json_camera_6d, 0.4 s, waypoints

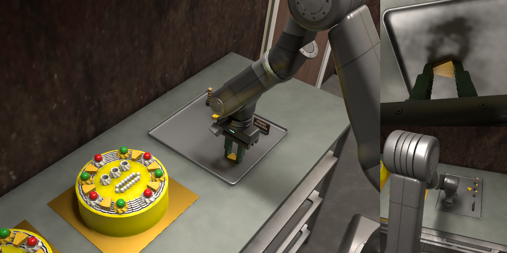R 122 83 1145, -4 77 64, -73 -46 50, 29. Base. Camera 813, 3 -77 -64
{"arm": {"position": [0.122, 0.083, 1.145], "rotation": [-0.679, 0.450, -0.580, -0.734, -0.455, 0.505], "gripper": 0.029}, "base": [0.000, 0.000, 0.000]}

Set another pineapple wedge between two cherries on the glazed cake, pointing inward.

{"arm": {"position": [0.013, 0.037, 1.071], "rotation": [-0.766, 0.391, -0.510, -0.642, -0.507, 0.575], "gripper": 0.028}, "base": [0.000, 0.000, 0.000]}
